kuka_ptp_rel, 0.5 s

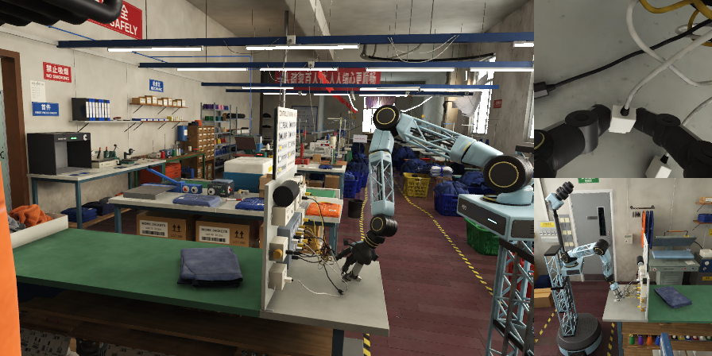R joints 41 65 28 131 25 -49 29, 594 -154 50, 47 -21 -86, -1 -97 23, 16, tips 0 -22 175, 30 102 173, 0 17 177, -30 107 171. Torso joints 711. Base. Camera 876 1412 702, 4 -99 -15, -100 -5 3

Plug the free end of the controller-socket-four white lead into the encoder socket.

PTP_REL {A1 -0.86, A2 -3.30, A3 -0.12, A4 0.78, A5 4.44, A6 4.79, A7 -1.66}
GRIP(0.9)
SET_index({index_x 0.0, index_y -4.4, index_z 1.7})
